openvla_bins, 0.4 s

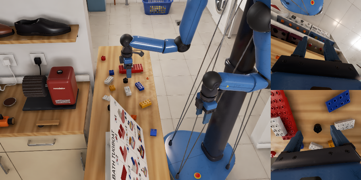R -49 -115 1566, 1 74 67, 20 66 -73, 82. L 315 126 1175, 0 75 66, 33 63 -71, 49. Base. Camera 1034, 0 -75 -67

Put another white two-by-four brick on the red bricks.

129 184 89 128 119 122 221 128 128 128 128 128 128 134 128 128 128
